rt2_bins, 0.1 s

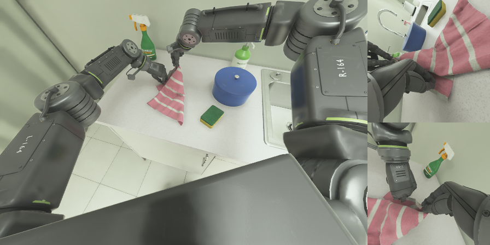R 634 -121 1041, 3 1 -100, 97 24 3, 0, tips 12 34 106, 20 42 105, 5 44 106, -9 36 47, -18 35 43. L 644 -45 949, 28 -13 -95, 35 94 -3, 0, tips 13 -36 105, 20 -44 106, 5 -42 106, -8 -35 53, -17 -33 48. Camera 121 -19 1390, 50 -14 -86, -26 -97 0

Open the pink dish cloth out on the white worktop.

0 128 128 128 128 128 128 255 128 128 128 128 128 128 128 128 128 128 128 128 128 128 128 128 127 128 127 127 129 183 128 134 128 128 124 128 128 124 128 128 128 128 128 128 128
